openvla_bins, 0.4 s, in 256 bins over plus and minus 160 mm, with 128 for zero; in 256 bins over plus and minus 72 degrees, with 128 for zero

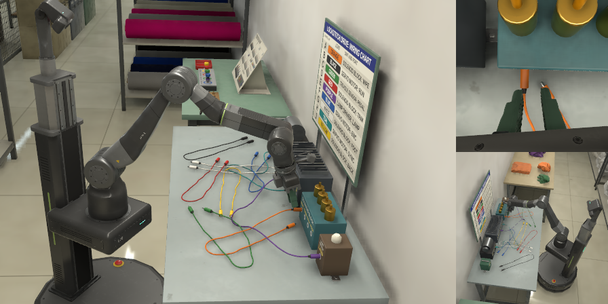R 215 162 1614, 24 85 47, 19 43 -88, 21. Base. Camera 921, 5 -90 -43

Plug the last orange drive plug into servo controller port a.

121 143 112 129 116 122 66 128 128 128
